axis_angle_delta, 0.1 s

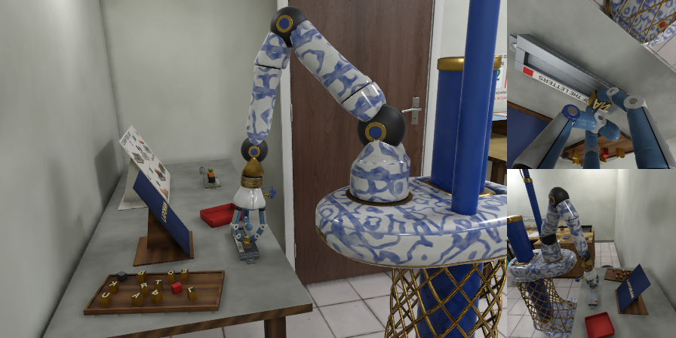R 377 -163 43, 16 2 -99, -3 100 2, 27, tips 0 28 103, 16 9 147, -16 9 146. Base. Camera 536 836 523, -18 -95 -27, -98 20 -5

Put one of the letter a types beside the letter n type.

position: -0.3 0.1 0.0; rotation: -0.68 0.73 0.00 0.5; gripper: 1.2; thumb: 0.0 0.0 -0.1; index: -1.2 -0.1 -0.5; middle: 1.2 -0.1 -0.5
